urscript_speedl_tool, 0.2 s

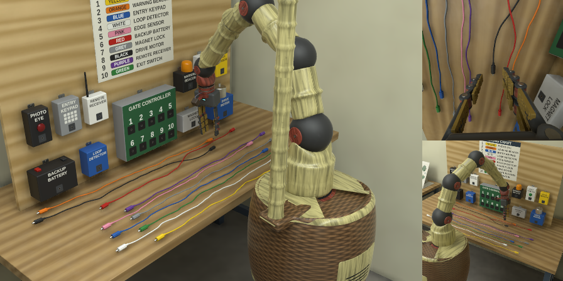R -5 872 1925, 8 99 11, -85 1 52, 44. Base. Camera 1733, 0 43 90, 100 0 0

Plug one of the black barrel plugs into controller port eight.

speedl(in_tool([0.009, 0.001, 0.107, 0.01, -0.04, 0.18]), a=5)
rq_move(210)
set_base([0.000, 0.000, 0.00])
